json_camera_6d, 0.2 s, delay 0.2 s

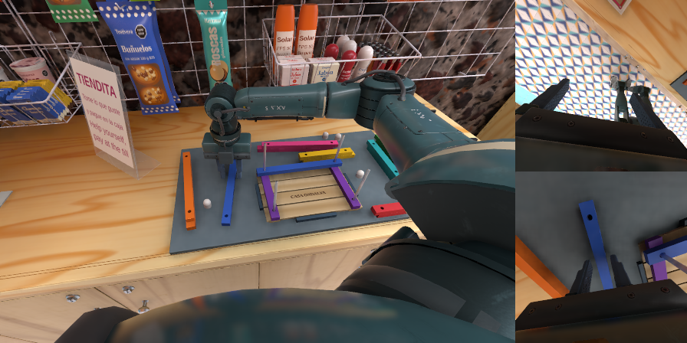R -72 5 605, 0 70 72, 100 1 -1, 34. L -566 89 107, 0 70 71, 83 -40 39, 110. Base. Head -34 46. Camera 475, 0 -70 -71
{"right": {"position": [-0.072, 0.005, 0.605], "rotation": [0.014, -0.718, 0.696, 1.000, 0.011, -0.009], "gripper": 0.034}, "left": {"position": [-0.566, 0.089, 0.107], "rotation": [-0.556, -0.594, 0.582, 0.831, -0.397, 0.389], "gripper": 0.110}, "base": [0.000, 0.000, 0.000], "head": [-0.589, 0.796]}

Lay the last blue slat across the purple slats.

{"right": {"position": [-0.073, 0.013, 0.612], "rotation": [0.014, -0.719, 0.695, 1.000, 0.013, -0.007], "gripper": 0.000}, "left": {"position": [-0.566, 0.089, 0.107], "rotation": [-0.556, -0.594, 0.581, 0.831, -0.397, 0.388], "gripper": 0.110}, "base": [0.000, 0.000, 0.000], "head": [-0.589, 0.796]}
